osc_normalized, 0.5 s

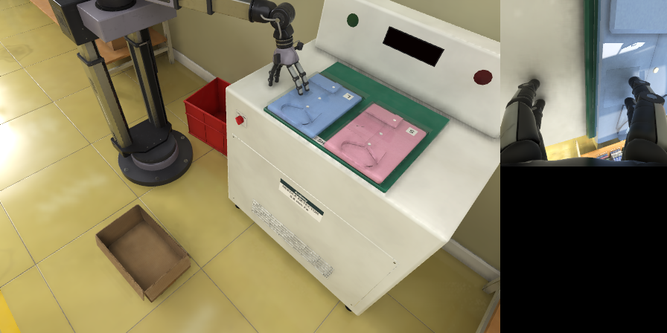R 789 255 895, 27 0 -96, 96 0 27, 126, tips 18 -74 147, 18 76 146, -18 76 146, -18 -74 147. Camera 1370 -555 1611, -43 46 -78, 70 71 4

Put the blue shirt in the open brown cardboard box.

[-0.143, 0.006, 0.000, 0.000, 0.000, 0.000, -0.87, 0.000, 0.000, 0.000, 0.000, -0.015, 0.004, 0.000, -0.014, 0.004, 0.000, 0.000, 0.000]
